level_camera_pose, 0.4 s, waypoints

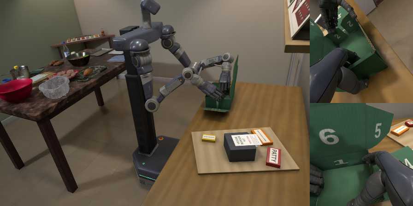R 319 666 1254, 46 79 41, 62 5 -78, 96, tips 15 -16 121, 21 109 123, 5 109 124, -13 113 119, -28 107 100. L 401 730 1405, -1 100 0, 41 1 91, 32, tips 15 -27 124, 21 -75 125, 4 -74 126, -12 -73 122, -28 -68 110. Base. Camera 752, -5 48 87, 99 11 0
R580666563546579541562505422096t500500500i500500500m500500500r500500500l500500500 L600683601499600500541501591032t500500500i500500500m500500500r500500500l500500500 B500500500

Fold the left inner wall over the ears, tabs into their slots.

R580669563545579542562506422096t496500500i500499500m486517493r511477504l500501500 L601682603498600495541505591028t499495500i500499500m500501499r500502500l500501500
